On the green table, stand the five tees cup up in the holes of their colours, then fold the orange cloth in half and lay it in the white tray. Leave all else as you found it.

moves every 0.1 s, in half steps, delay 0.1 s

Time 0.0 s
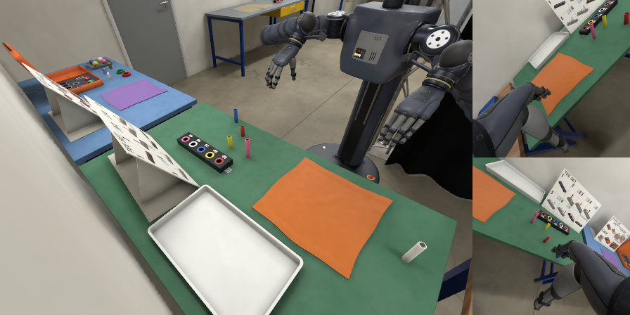C543 R542597472500600500416500445096t515488623i521606624m504606625r487607622l472604602e536574557 L612601384500600500584500555096t515512623i521394624m504394625r487393622l472396602e693604392

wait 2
Ri501500500r500489501l500498501
Ri502500500m501500500r500458494l502476507
Ri502500500m502500500r502437467l506446496
Rm502500500r503450448l507439468
Rl505462455
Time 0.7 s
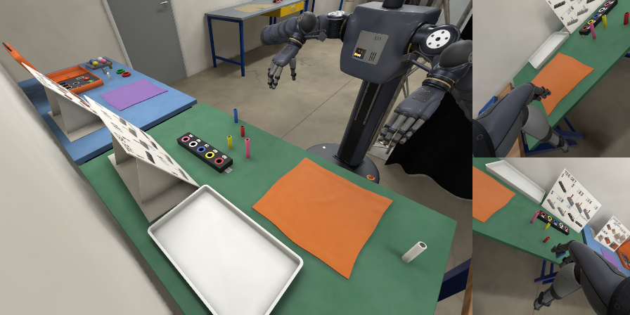C543 R542597472500600500416500445096t515488623i523605624m505606625r488562613l474576609e536574557 L612601384500600500584500554096t515512623i521394624m504394625r487393622l472396602e693604392

Rl501489465
Rl500500486
Rt500501500i500498501m500499500r500501495l500501494
R491504494t500509501i500488501m500491500
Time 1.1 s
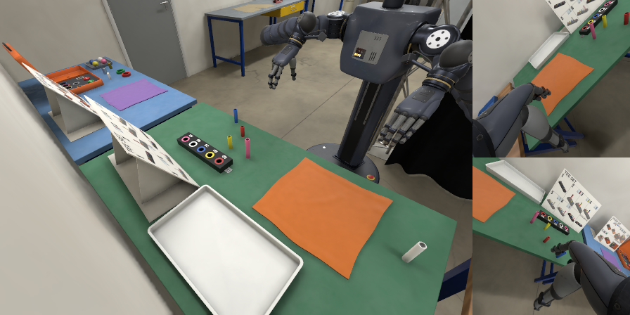C543 R542597472500600500416500445096t515488623i523606624m506606625r490540571l478538563e536574557 L612601384500600500584500554096t515512623i521394624m504394625r487393622l472396602e693604392

R476512485t500511501i500486501m500488500
R460522475t500514501i501489500m500488500r500500499
R447528465t500512500i501490500m500488500
R435532458t500513500i500489500m500488500
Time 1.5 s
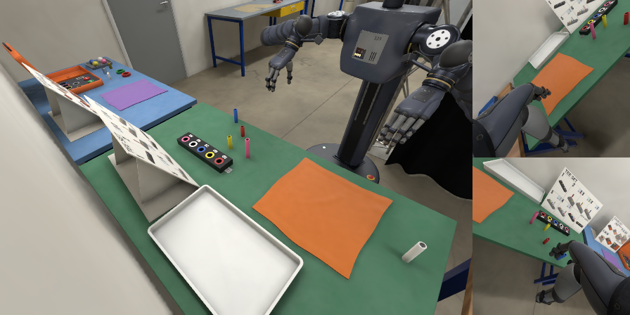C543 R537599469500600500416500445079t515499624i523591626m506595625r490541566l478539560e536575556 L612601384500600500584500554096t515512623i521394624m504394625r487393622l472396602e693604392

R423538452t500513500i500489500m500488500
R418542447499498501500t500505500i500496500m500494500
R416544445t500503500i500496500m500495500
R416542445t500499500i500499500m500499500
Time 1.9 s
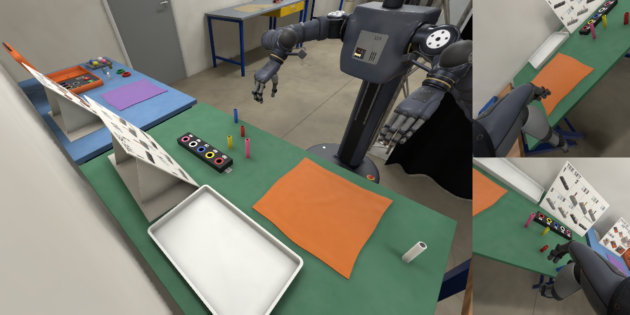C543 R521608458501600501417501445052t515514624i524580626m506581625r490540566l478539560e537578550 L612601384500600500584500555096t515512623i521394624m504394625r487393622l472396602e693604392

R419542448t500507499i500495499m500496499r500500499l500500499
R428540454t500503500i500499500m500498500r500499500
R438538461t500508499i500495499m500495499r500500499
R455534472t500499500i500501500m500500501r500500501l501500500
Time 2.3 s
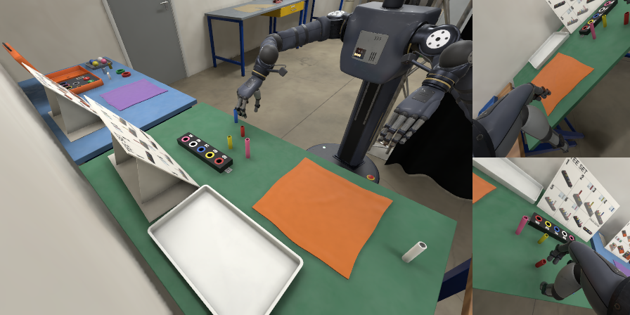C543 R504617447501600501417501445045t515517624i524576625m506578625r490540566l478539559e539580539 L612601384500600500584500555096t515512623i521394624m504394625r487393622l472396602e693604392

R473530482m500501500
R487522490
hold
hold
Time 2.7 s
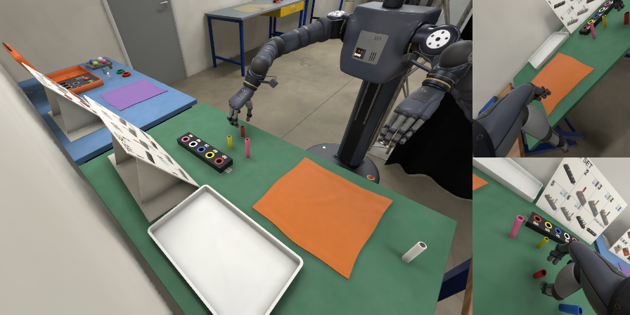C543 R497624442500600500417500445045t515517624i524577625m506577625r490540567l479539559e541581533 L612601384500600500584500554096t515512623i521394624m504394625r487393622l472396602e693604392

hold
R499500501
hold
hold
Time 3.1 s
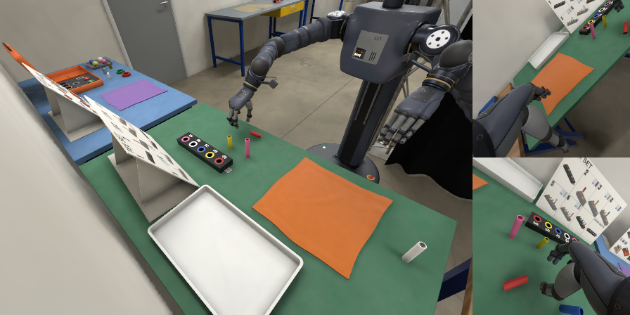C543 R497624442500600500417500445046t515517624i524577625m506578625r490540567l479539559e541581533 L612601384500600500584500554096t515512623i521394624m504394625r487393622l472396602e693604392

hold
R503486503
R506472506e497496506
R516466515
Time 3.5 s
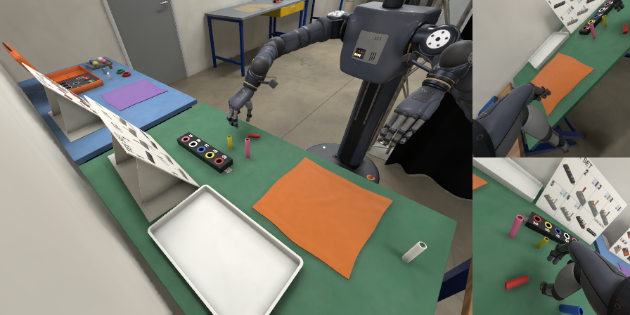C543 R497623442500600500417500445046t515517624i524577625m506578625r490540567l479539559e541581533 L612601384500600500584500554096t515512623i521394624m504394625r487393622l472396602e693604392

R530470530
R541474541r500500499
R550480546
R550488546
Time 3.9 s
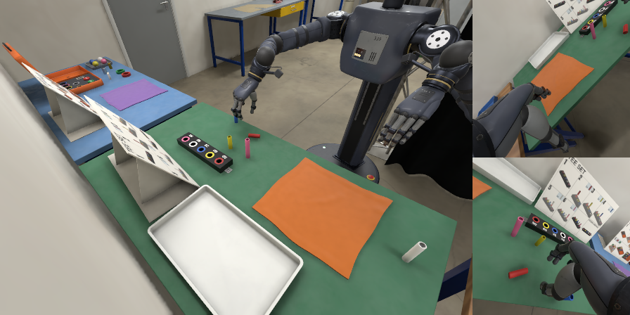C543 R503616448499600500417499445046t515517624i524577625m506578625r490540566l479539559e539580541 L612601384500600500584500554096t515512623i521394624m504394625r487393622l472396602e693604392

R544494544
R537496537
R530496527
R517498514
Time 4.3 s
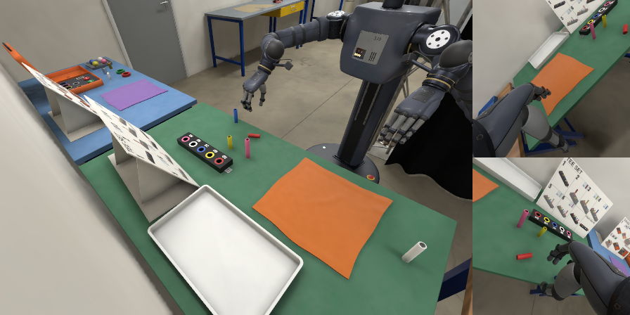C543 R512614457499600500417499445046t515517624i524577625m506578625r490540566l479539559e537581551 L612601384500600500584500554096t515512623i521394624m504394625r487393622l472396602e693604392

R506500506
hold
hold
B501500499
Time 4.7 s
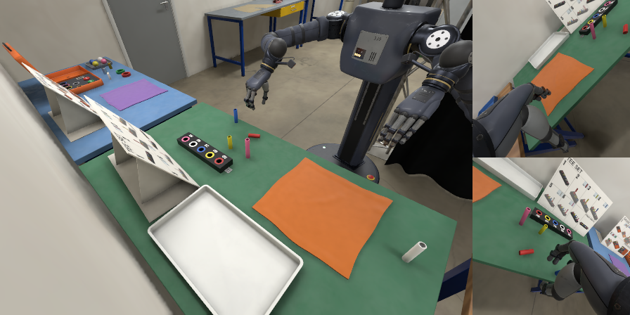C543 R515614460500600500417500445046t515517624i524577625m506578625r490540566l479539559e537581553 L612601384500600500584500554096t515512623i521394624m504394625r487393622l472396602e693604392

B508500492
B520500478
L493502499 B534499462
R489508500 B546498449
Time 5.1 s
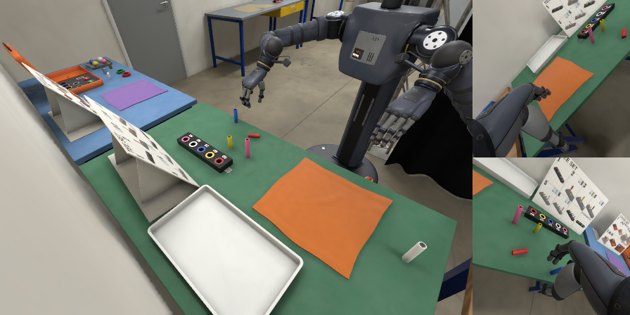C543 R508613463499600500414499448046t515517624i524577625m506578625r490540566l479539559e534581555 L602600383499600500586501551096t515512623i521394624m504394625r487393622l472396602e686604389

R490506502 L489502501 B554497442
B558497438
B558497439
B553497443
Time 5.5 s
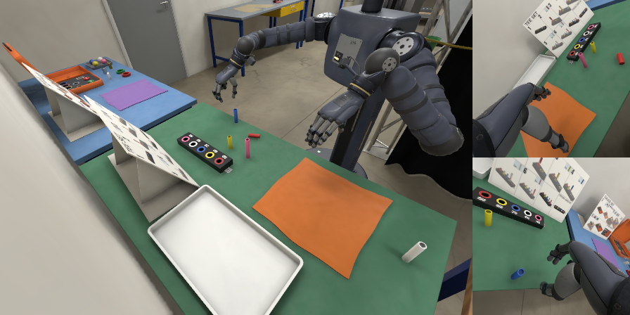C543 R477614481500600500406500465046t515517624i524577625m506578625r490540566l479539559e522581566 L555601386500600500594500534096t515512623i521394624m504394625r487393622l472396602e642604377

B545498451
B535498463
B522499478
L509498500 B509500495
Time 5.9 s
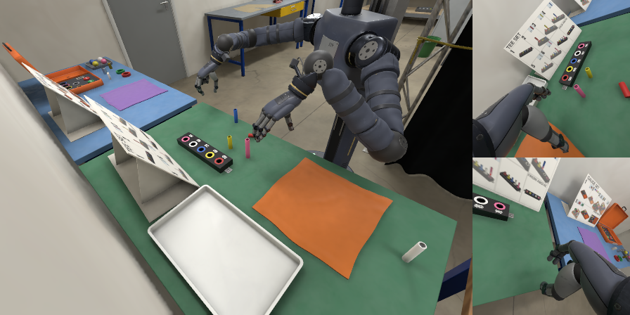C543 R457614499500600500402500478046t515517624i524577625m506578625r490540566l479539559e512581578 L520601394501600500598499521096t515512623i521394624m504394625r487393622l472396602e602604372

R509494495 L511498496 B508500512
B519500527
R495502496 L497502497 B532501541
R487510496 B541502554
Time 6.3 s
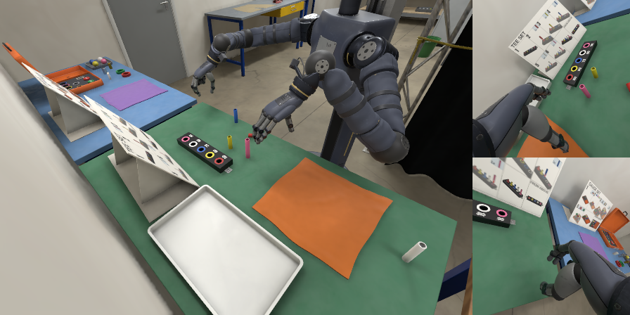C543 R453613489499600500404499473046t515517624i524577625m506578625r490540566l479539559e505581573 L522600387499600500597501526096t515512623i521394624m504394625r487393622l472396602e600604370

R492508494501498498500 L494506495 B548502563
R503498495 L505500496 B552503567
B553503569
B551503566
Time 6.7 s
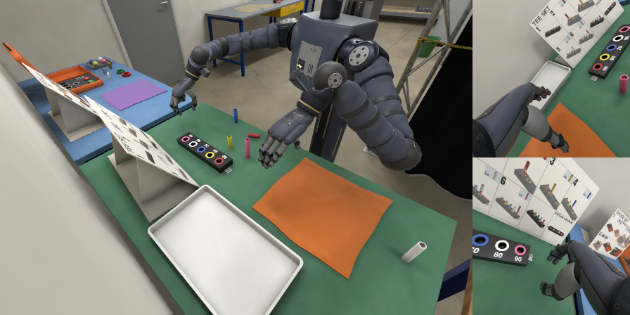C543 R437614450500600500411500454046t515517624i524577625m506578625r490540566l479539559e474581545 L525601363500600500590500544096t515512623i521394624m504394625r487393622l472396602e605604363

B546502559
B538502549
B527501536
R504496504 L504496504 B515501520
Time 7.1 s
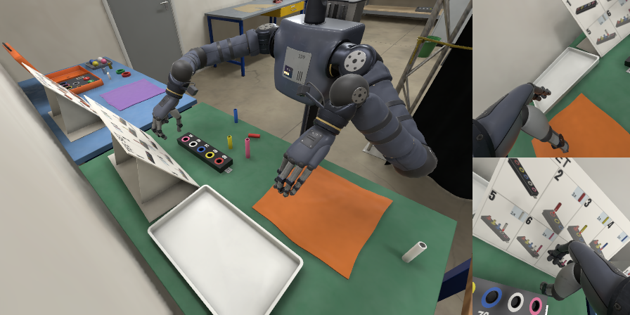C543 R430614414500600500420501440046t515517624i524577625m506578625r490540566l479539559e449580512 L531601344500600501581499559096t515512623i521394624m504394625r487393622l472396602e612604357

R502496509
L500496506
hold
hold
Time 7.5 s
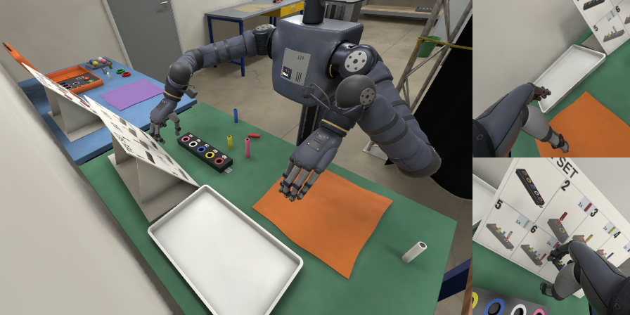C543 R430614411500600500421500438046t515517624i524577625m506578625r490540566l479539559e445580505 L532601342500600500580500560096t515512623i521394624m504394625r487393622l472396602e613604356

L499502498
hold
hold
B500500500
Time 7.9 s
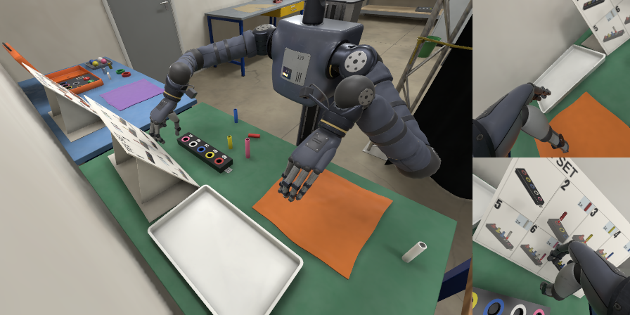C543 R430614411500600500421500438046t515517624i524577625m506578625r490540566l479539559e445581506 L532601342500600500580500560096t515512623i521394624m504394625r487393622l472396602e612604356

Rt500497501i499504501m500496499
Rt500489502i497513502m499481489
Rt500480501i495522500m499472474
Rt500477498i494520498m500472459
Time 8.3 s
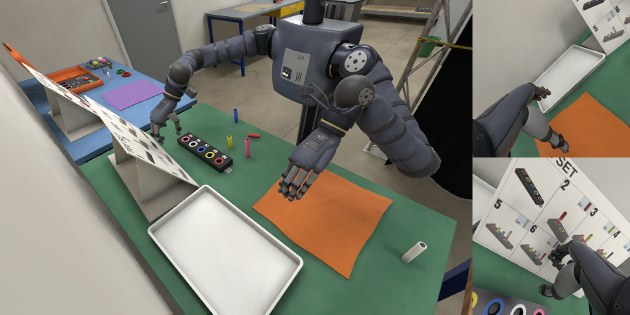C543 R430614411500600500421500438051t515509626i522586627m505564618r490540566l479539559e445581506 L532601342500600500580500560096t515512623i521394624m504394625r487393622l472396602e612604356

Rt500482497i494515497m501486463
Ri498508498m501495478
Rt500496499i498503499m501499492
Rm500500497
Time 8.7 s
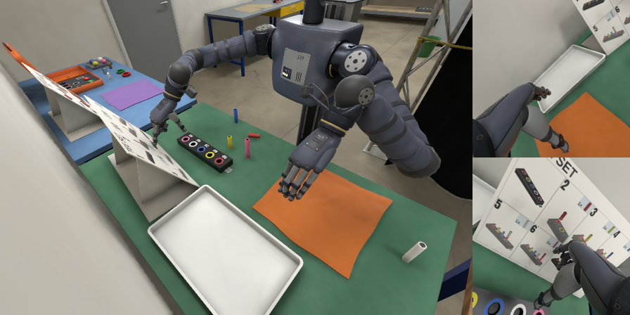C543 R430614411500600500421500438072t515488623i516606624m506544576r490540566l479539559e445581506 L532601342500600500580500560096t515512623i521394624m504394625r487393622l472396602e612604356

R501498502t500503501i499497501
R508490503t500512502i500489502m500500499
R518480508t500511501i500489501
R537482515496496495500t500512500i500487500
R555492523494490490500t500510500i500489500
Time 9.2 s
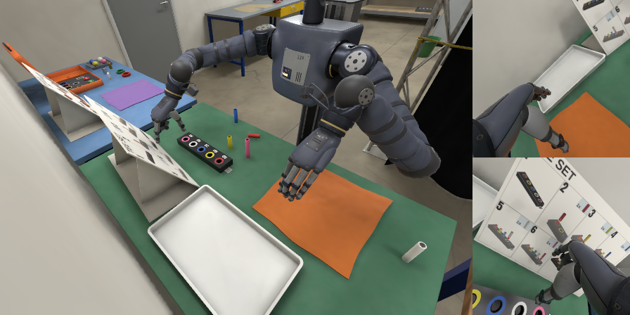C543 R432612411500600500421500438057t515497625i515596626m506544574r490540566l479539559e445580506 L532601342500600500580500560096t515512623i521394624m504394625r487393622l472396602e612604356

R569502530492486485500t500512500i500487500
R580508533488482481500t500513500i500488500
R581514535487480479500t500511500i500488500
R577514533487478477500t500510500i500495500
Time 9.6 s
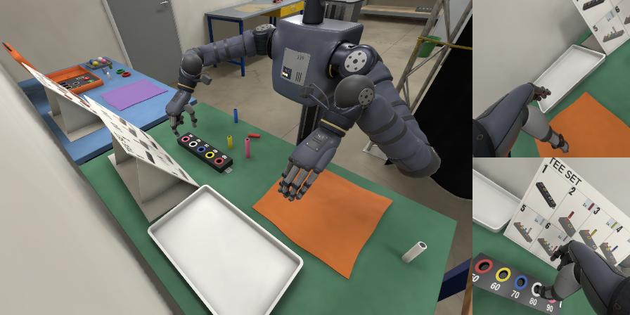C543 R447612417510599494428503431036t515511625i515580625m506543574r490540566l479539559e445582515 L532601342500600500580500560096t515512623i521394624m504394625r487393622l472396602e612604356

R573512532486478475500t500502500i500495500
R572512530484478476500t500502500
R569514530484478476500
R568514528487478477500t501510498i501490498m500500498r500500499l500501499
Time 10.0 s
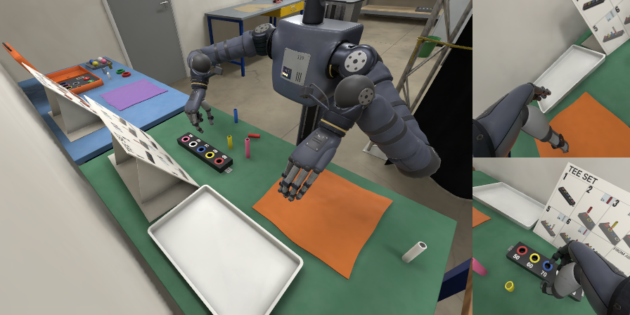C543 R464614424529595486441506419025t515518625i515573625m506543574r490540566l479539559e447588527 L532601342500600500580500560096t515512623i521394624m504394625r487393622l472396602e612604356

R568512528487478477500t500502500i500498500m500501500r499500500l500500501
R569512527484478476500i500502500m500500501l500500501
R572514530484478476500i499505501r500500501
R576516532487478477500t500499500
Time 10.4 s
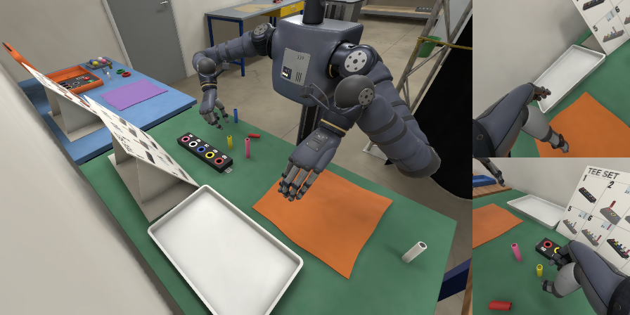C543 R481617430547586483457506410020t515522624i516570625m506544574r490540566l479539560e450592538 L532601342500600500580500560096t515512623i521394624m504394625r487393622l472396602e612604356

R577520530487480477500
R576526529487482479500
R563534527490486485500
R547538520492488488500
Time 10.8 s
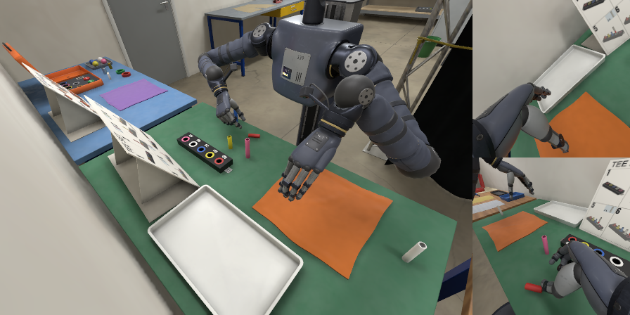C543 R498621437563575483472502404022t515521624i515572626m506543575r490540566l479539560e454597546 L532601342500600500580500560096t515512623i521394624m504394625r487393622l472396602e612604356

R528538510496492493500
R511534504
R501520502
R500506500499500498500
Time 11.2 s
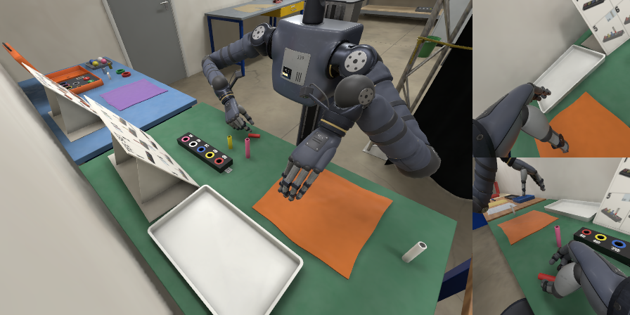C543 R505629440569571484478500402022t515521624i515572626m506543575r490540566l479539560e458602549 L532601342500600500580500560096t515512623i521394624m504394625r487393622l472396602e612604356

hold
hold
R500514500
R502528499
